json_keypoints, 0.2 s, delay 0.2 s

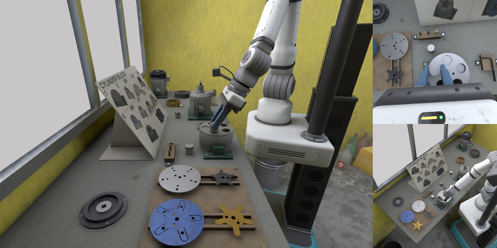R 277 328 110, 47 14 -87, 30 -95 1, 28. Base. Camera 179 928 369, 29 -87 -40, -95 -31 -1
{"arm": {"points": [219.8, 311.0, 213.9, 269.6, 350.3, 109.3, 283.8, 304.9, 109.8]}, "base": [0.0, 0.0, 0.000]}

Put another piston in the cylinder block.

{"arm": {"points": [219.3, 310.7, 204.9, 270.4, 345.8, 100.4, 281.9, 309.2, 100.7]}}
